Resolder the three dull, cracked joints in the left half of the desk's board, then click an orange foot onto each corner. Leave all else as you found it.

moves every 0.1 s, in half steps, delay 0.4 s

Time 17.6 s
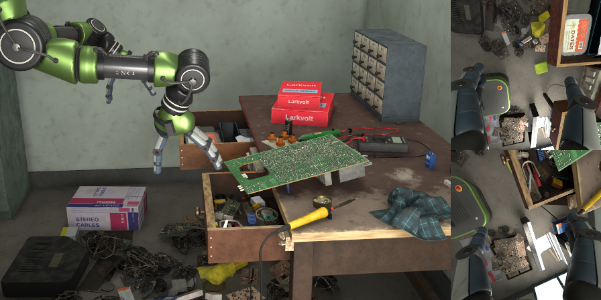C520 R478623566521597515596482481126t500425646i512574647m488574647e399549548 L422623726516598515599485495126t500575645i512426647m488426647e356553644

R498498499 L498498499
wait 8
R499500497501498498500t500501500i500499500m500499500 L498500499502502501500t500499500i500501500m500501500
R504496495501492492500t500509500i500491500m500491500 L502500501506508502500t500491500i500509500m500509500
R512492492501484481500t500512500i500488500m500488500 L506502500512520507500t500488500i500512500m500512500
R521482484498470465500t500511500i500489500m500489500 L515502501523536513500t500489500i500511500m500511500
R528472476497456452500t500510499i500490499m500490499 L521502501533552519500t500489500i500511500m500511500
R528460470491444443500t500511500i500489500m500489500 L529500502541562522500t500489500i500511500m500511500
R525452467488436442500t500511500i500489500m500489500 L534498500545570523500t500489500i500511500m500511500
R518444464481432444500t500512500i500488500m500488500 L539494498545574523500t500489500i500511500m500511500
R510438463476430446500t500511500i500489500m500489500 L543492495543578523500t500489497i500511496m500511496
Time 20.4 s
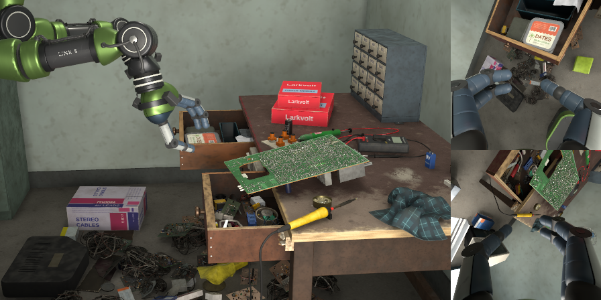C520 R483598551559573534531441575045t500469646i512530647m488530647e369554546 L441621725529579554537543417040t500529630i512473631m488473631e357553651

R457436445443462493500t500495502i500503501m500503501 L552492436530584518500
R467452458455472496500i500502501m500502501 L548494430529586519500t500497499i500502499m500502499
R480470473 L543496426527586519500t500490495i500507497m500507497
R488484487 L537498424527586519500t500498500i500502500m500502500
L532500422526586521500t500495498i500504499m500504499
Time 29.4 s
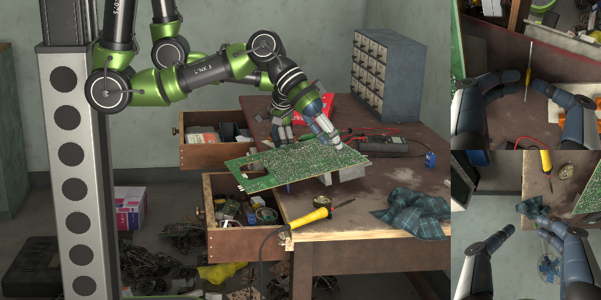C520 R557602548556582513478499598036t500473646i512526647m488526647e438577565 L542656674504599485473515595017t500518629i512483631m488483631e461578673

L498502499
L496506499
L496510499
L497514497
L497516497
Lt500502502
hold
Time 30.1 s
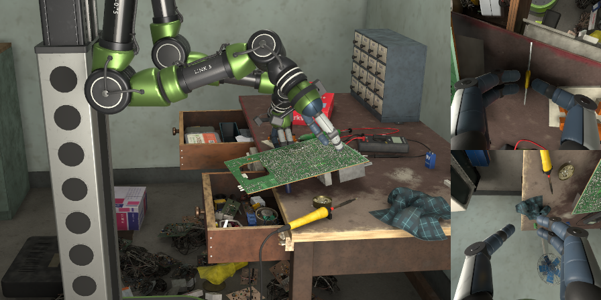C520 R557602548556582513478499598036t500473646i512526647m488526647e438577565 L542658674504599485473515595017t500517629i512483631m488483630e461578673

L497508497t500503504
Lt500504505
hold
Lt500504505
Lt500505505
Lt500505506
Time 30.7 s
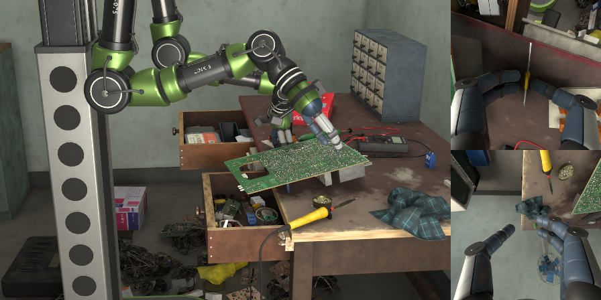C520 R557602548556582513478499598036t500473646i512526647m488526647e439577565 L542658674504599486473515595015t500516627i512483631m488483630e462578673

hold
Lt500506506
Lt500497502i500505500m500505500
L496512499t500496501
L497510497i500505500m500505500
Lt500496501i500505500m500505500
Lt500497502i500505500m500505500
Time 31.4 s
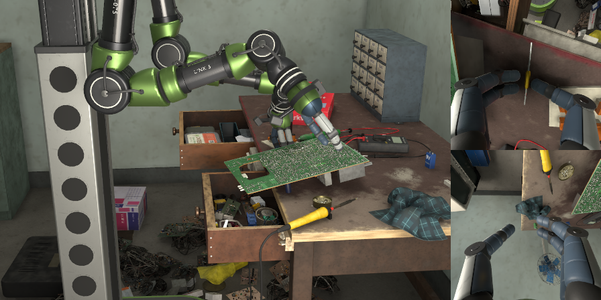C520 R557602548556582513478499598036t500473646i512526647m488526647e439577565 L542658674504599486473515595016t500516629i512483631m488483630e462578673

Lt500497502i500505500m500505500
Lt500498502i500505500m500505500
L498506499t500502501i500501499m500501499
L498508499t500500499i500502498m500502498
L498510499
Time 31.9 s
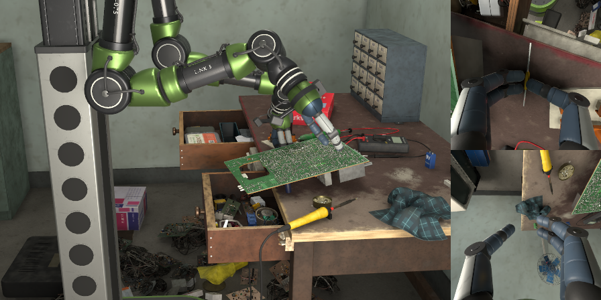C520 R557602548556582513478499598036t500473646i512526647m488526647e439577565 L542659674504599485473515595001t500508627i512490631m488490631e462578673

Lt500499500
hold
L497508501t500499501
hold
L498510499
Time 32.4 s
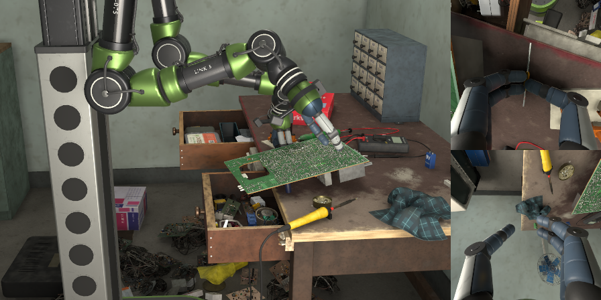C520 R557602548556582513478499598036t500473646i512526647m488526647e439577565 L542659674504599485473515595000t500507627i512492630m488492630e462578673

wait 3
L498498499
L496494499
L496486499
L496472500
L497454501t500498500i500503499m500503499
L497440501t500497499
L497442501
L497450501i500504498m500504498
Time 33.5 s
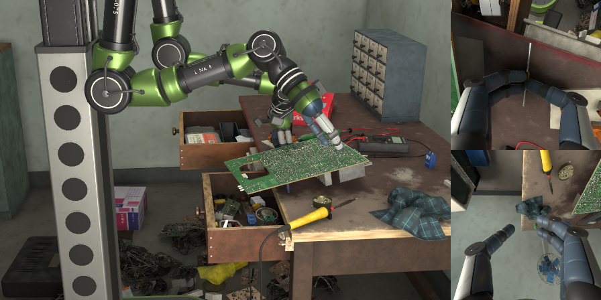C520 R557602548556582513478499598036t500473646i512526647m488526647e439577565 L542658674504599485473515595000t500507628i512492630m488492630e462578673

L498468499
Lt500497498
hold
hold
hold
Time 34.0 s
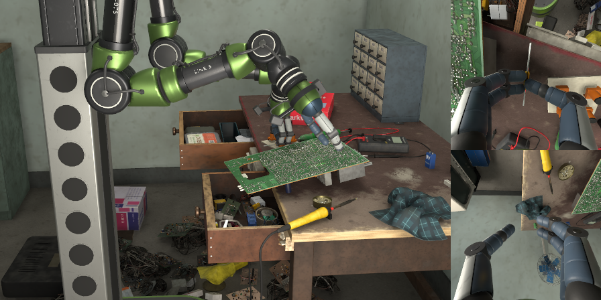C520 R557602548556582513478499598036t500473646i512526647m488526647e438577565 L542648674504599485473516595000t500507628i512492631m488492631e459578673

R497502501 L497480501
R499506504500498500500 L500458500499498497500
R498510506 L508430495496488494500
R495514507501496503500 L518414487492476486500
R495520509501496503500 L533420476487458478500
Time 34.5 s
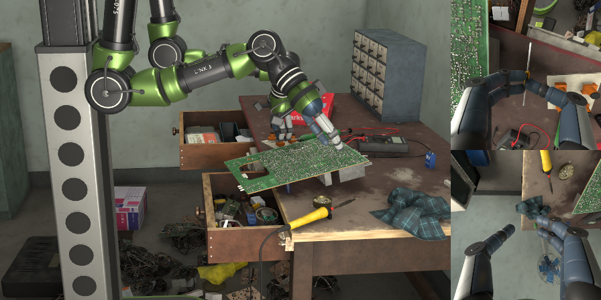C520 R557602548556582513478499598036t500473646i512526647m488526647e438577565 L542646673504599485473515595000t500507628i512492631m488492631e459578673

R494524511503494503500 L542436467482442470500
R493528512503494503500 L545450466476430467500
R492530514503492503500 L544456468474424467500
R492536516503492503500 L540458472473420470500
R488540519502490505500 L534460477473418475500
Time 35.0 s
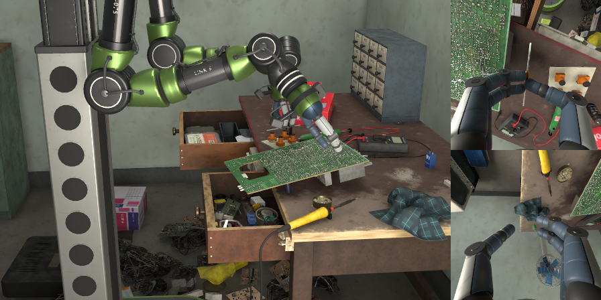C520 R557605549555583515476499597036t500473646i512526647m488526647e438576565 L546633671515597482461522589000t500507628i512492631m488492631e458578673

R488542519502490505500 L528464483474416479500
R488544521502490505500 L520468486472416483500
R486546520503490503500 L514472490473416488500
R485546522505490504500 L507478492471416493500
R483546522505490504500 L498484493471416498500
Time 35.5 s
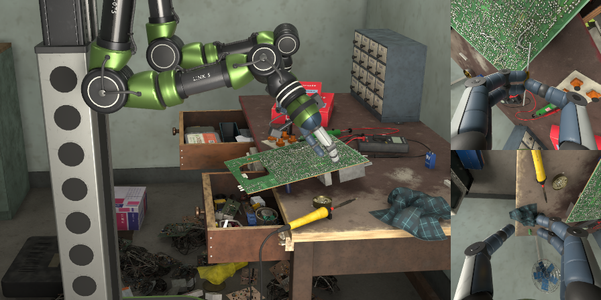C520 R556611552552583519472496596036t500473646i512526647m488526647e437576565 L554625665542589481432545558000t500507628i512492631m488492631e458578673

R481546521504490506500 L489490494470416501500
R481546521504490506500 L481496493470416506500
R481544521504492506500 L476502491470416510500
R480542520505492504500 L468508488470416517500
R480540518503492503500 L463514486471418521500
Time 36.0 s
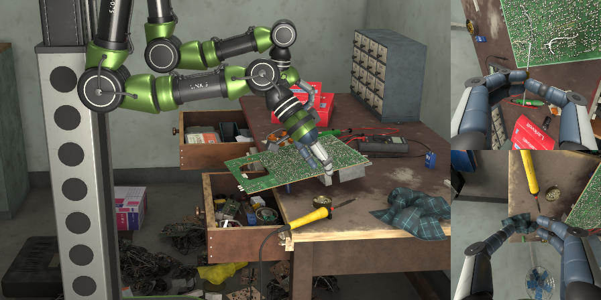C520 R553620556547585524465493593036t500473646i512526647m488526647e435576565 L558620663556582495418557503000t500507628i512492631m488492631e456579673

R481536516503492503500 L456516481471420525500
R483532517503494503500 L449520476470420529500
R484528515503494503500 L442520467470422536500
R485526511 L437522463470424540500
R486522510504496501500 L438524460472430541500
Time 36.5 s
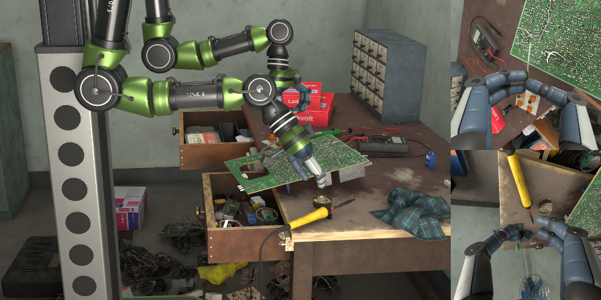C520 R550629560543585529460489591036t500473646i512526647m488526647e433575565 L553620662549587509429546446000t500507628i512492631m488492631e454579673

R488518508 L441528463475436538500
R492512505502498501500 L456536470481450529500
R492508503 L468540482486466520500
R495506502 L482532491
L491518496496492505500
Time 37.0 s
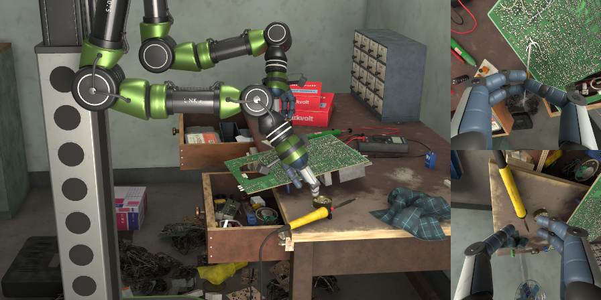C520 R547636563540586533456486589036t500473646i512526647m488526647e431575564 L541626655518598509465515408000t500507628i512492631m488492631e452579674

R497500501
hold
hold
hold
hold
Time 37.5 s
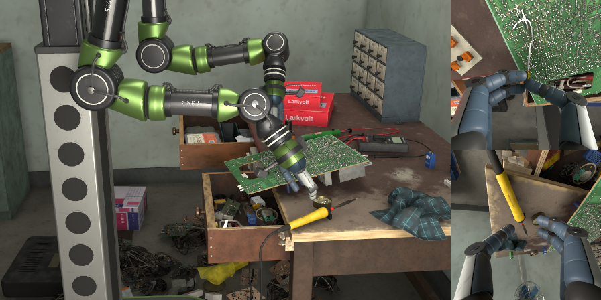C520 R546638564539586534456486589036t500473646i512526647m488526647e431575564 L536632652505600504482505402000t500507628i512492631m488492631e450579674

R507514498500494500500t500503499i500498499m500498499
R515528495500488500500t500506499i500495499m500495499
R524548492502484501500t500502500i500498500m500498500
R527560491502482501500t500504499i500496499m500496499
R522560493500486500500t500498501i500501501m500501501 L498500499
R512554496
R503546499
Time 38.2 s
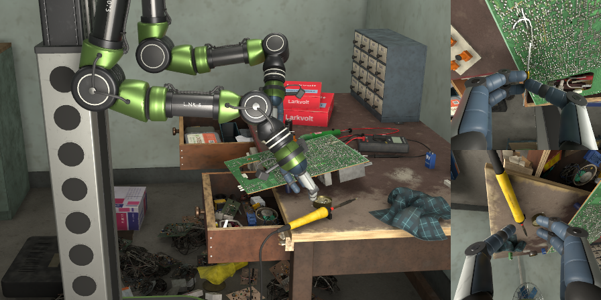C520 R547640564538586535453485587030t500477645i512523646m488523646e434575565 L536632652505600504482505402000t500507628i512492631m488492631e450579674

R498538499i500501500m500501500
R498524499
hold
hold
Rt500505500i500495500m500495500
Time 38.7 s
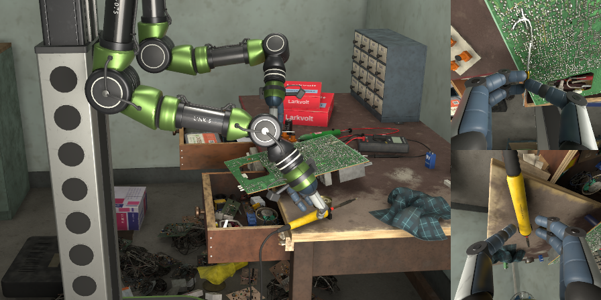C520 R551651563535586538446485583031t500475646i512524647m488524647e439577565 L536632651505600504482505402000t500507628i512492631m488492631e450579674

R497502501t500505500
Rt500505500i500495500m500495500
Rt500505500i500495500m500495500
Rt500505500i500495500m500495500
Rt500503500i500495500m500495500
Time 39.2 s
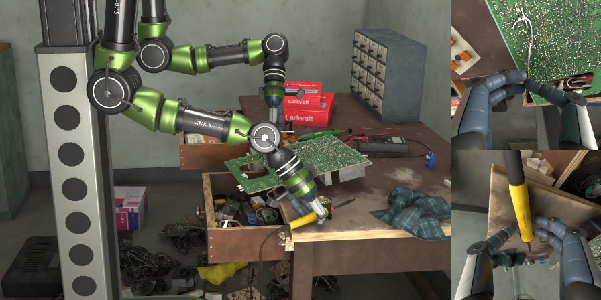C520 R551653563535586538446485583030t500477646i512523647m488523647e440577565 L536632651505600504482505402000t500507628i512492631m488492631e450579674

Rt500500499i500497500m500500499
Rt500510496i500492497m500492497
Rt500520491i500485494m500485494
Rt500527486i500480490m500479491
Rt500525487i500479491
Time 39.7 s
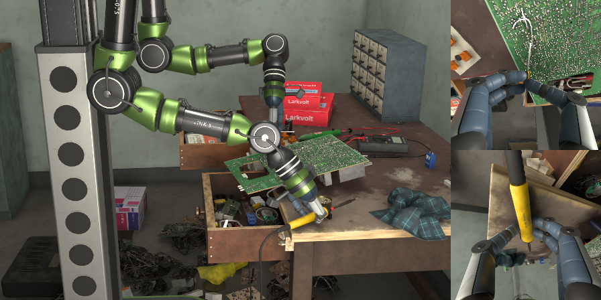C520 R551653563535586538446485583018t500482646i512517647m488517647e440577565 L536632651505600504482505402000t500507628i512492631m488492631e450579674

Rt500524488m500479491
Rt500523489i500479491
hold
hold
R498480499
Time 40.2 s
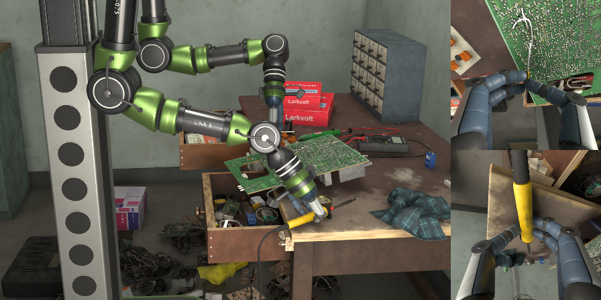C520 R551653563535586538447485583015t500485644i512516647m488517646e440577565 L536632651505600504482505402000t500507628i512492631m488492631e450579674

R498458499
R499428502500498500500t500521490i500481491m500481492
R498406506497494501500t500516494i500485494m500485494
R497388518493480506500t500518492i500482493m500483493
R498378533489464511500t500521490i500481491m500481492
R497380552483444517500t500524488i500479490m500479491
R495392569478430519500
R492412584474422518500i500479491
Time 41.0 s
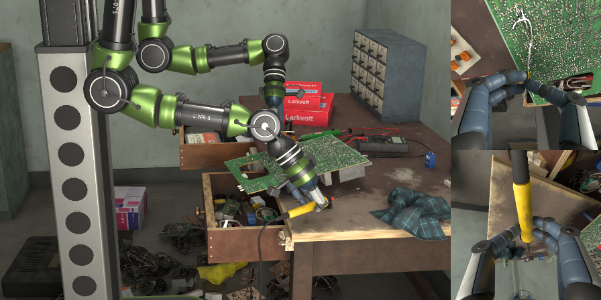C520 R551645563535586538446485583015t500485644i512516647m488517646e438576565 L536632651505600504482505402000t500507628i512492631m488492631e450579674

R487434596470418517500t500523489
R484456605469416514500
R482472611467418513500
R480490610468420511500
R483504602471426508500
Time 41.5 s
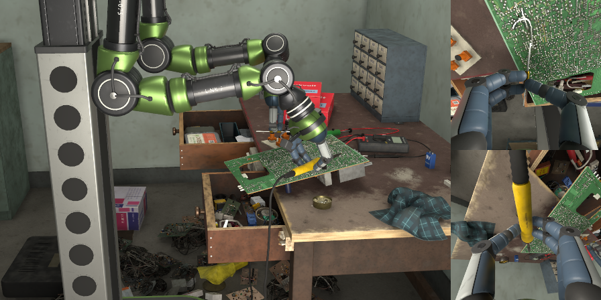C520 R549622575510593534418488557015t500485644i512516646m488516646e445578562 L536632651505600504482505402000t500507628i512492631m488492631e450579674

R489520579478444507500
R495534552486464503500
R499528525
R498518510
R499506504500498500500
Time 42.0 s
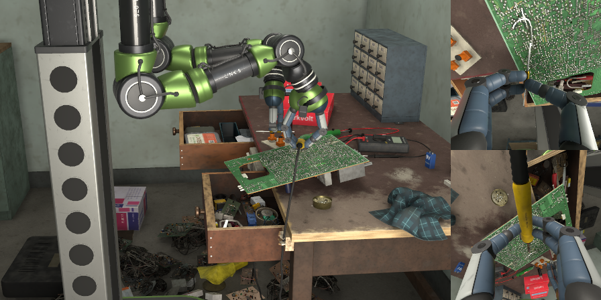C520 R546618593490599514402488514015t500485644i512516646m488516646e454578562 L536632651505600504482505402000t500507628i512492631m488492631e450579674

hold
hold
hold
hold
hold
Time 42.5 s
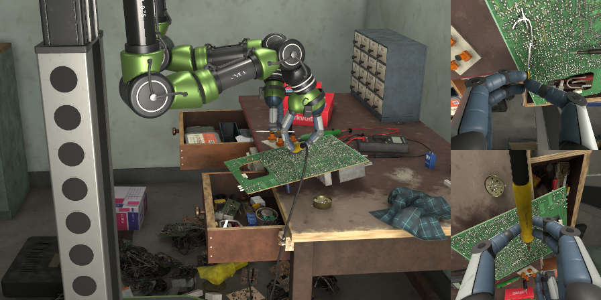C520 R546623600487599506401487499015t500485644i512516646m488516646e457579563 L536632651505600504482505402000t500507628i512492631m488492631e450579674

hold
hold
hold
R506500513 L503506508500500504500
R514502531 L509516516503500510500
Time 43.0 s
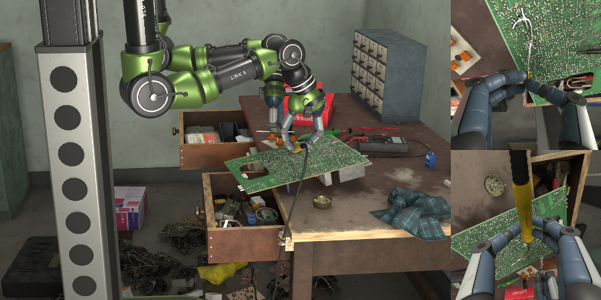C520 R546623600487599506401487499015t500485644i512516646m488516646e457579563 L536632651505600504482505402000t500507628i512492631m488492631e450579674

R525504552 L515528527503498516500
R533506570 L521538536505498521500
R539506583 L521536536505498521500
R540506586 L517528530504500518500
R534506575i500478490 L508516518502500511500
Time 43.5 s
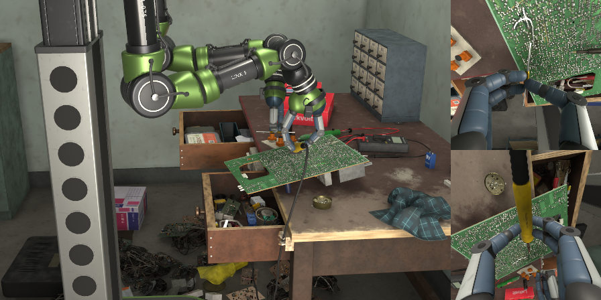C520 R547623601487599506401487499015t500485644i512516646m488516646e458579564 L536633652503600504482505402000t500507628i512492631m488492631e452579674

R526504557 L503508510
R514500535
hold
R502498507
hold
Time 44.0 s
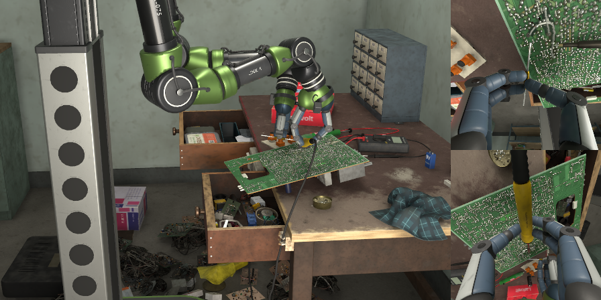C520 R554625616486599506401486499015t500485644i512516647m488516646e470578570 L540639658490599507482505402000t500507628i512492631m488492631e462578673

hold
hold
hold
R500504504 L503504499
R503512510 L504510500
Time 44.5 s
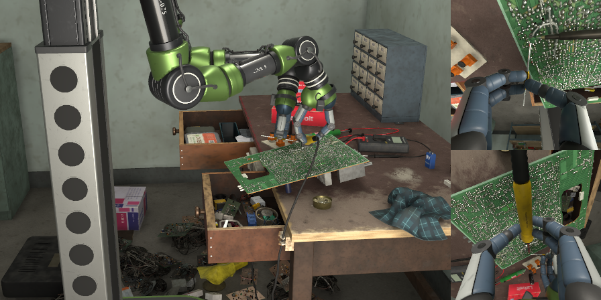C520 R556625621487599506401487499015t500485644i512516647m488516646e473577573 L540640659489599507482505402000t500507628i512492631m488492631e463578673

R503518510 L506514500
R502518505 L504514500
R502512501 L503510499
hold
hold
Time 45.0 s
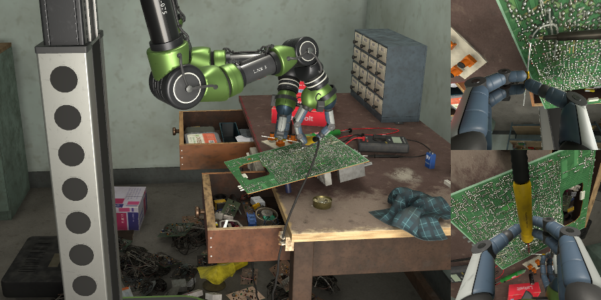C520 R557626621487599506401487499015t500485644i512516647m488516646e473577573 L540640659489599507482505402000t500507628i512492631m488492631e463578673

hold
hold
hold
Rt500522490i500478489
hold
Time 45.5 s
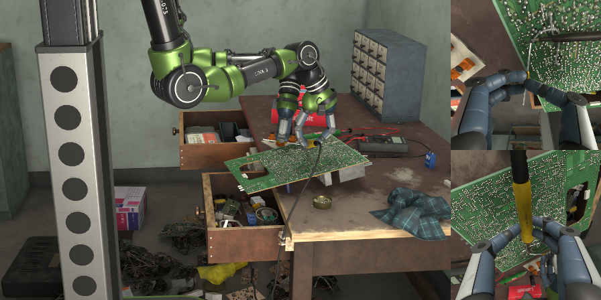C520 R557629622487599506401487499015t500485644i512516647m488516646e474577573 L541642659489599507482505402000t500507628i512492631m488492631e464578673

hold
hold
hold
hold
hold
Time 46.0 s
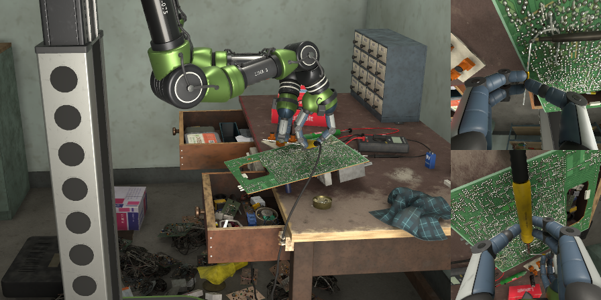C520 R557629622487599506401487499015t500485644i512516646m488516646e474577573 L541642659489599507482505402000t500507628i512492631m488492631e464578673

hold
hold
hold
hold
hold
